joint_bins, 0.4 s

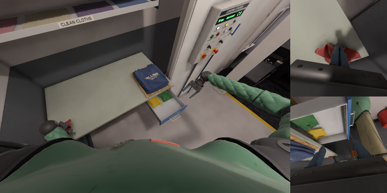R joints 40 61 -66 90 112 -78 -108, 620 -392 914, -37 60 -71, -85 -53 0, 80. L joints -15 -7 51 125 3 -97 22, 289 616 878, 8 23 -97, -95 32 0, 3. Torso joints 921. Base. Head 0 58. Camera 127 -5 1665, 53 0 -85, 0 -100 0

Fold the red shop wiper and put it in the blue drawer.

128 128 128 128 128 128 128 185 127 131 105 139 123 136 112 8 128 128 128 128 128 128
